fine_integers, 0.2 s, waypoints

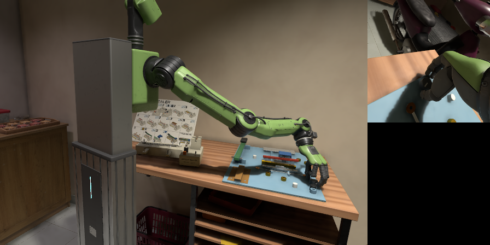R 406 -661 849, 0 0 -100, -64 -77 0, 42, tips 15 19 124, 24 75 125, 6 75 125, -10 40 66. Base. Camera -597 -749 1235, 78 59 -20, 61 -79 4
40623,-66092,84895,-29542,10660,83,4152,1504,1863,12413,2417,7510,12504,591,7519,12479,-1008,4015,6578,0,0,0

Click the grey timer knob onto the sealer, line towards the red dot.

40766,-66094,84693,-29542,10743,191,4148,1526,1823,12414,2325,7493,12510,594,7466,12486,-984,4014,6495,-3,0,5
